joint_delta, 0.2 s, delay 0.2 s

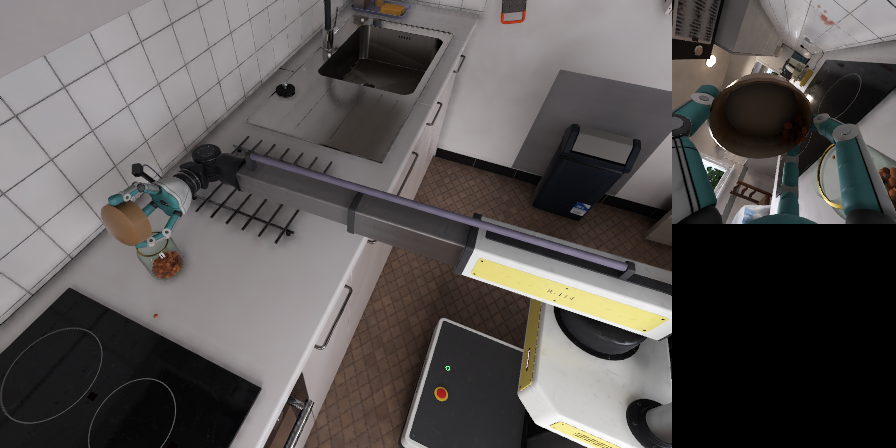R joints -2 217 259 95 -88 89, 966 274 1066, 0 100 8, 1 8 -100, 78, tips 0 -82 142, 18 23 149, -17 23 149. Torso joints 566. Camera 403 500 1641, 27 -56 -78, -91 -42 -1

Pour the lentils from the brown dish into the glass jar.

R498500500545502500485t500510503i497490498m503491498
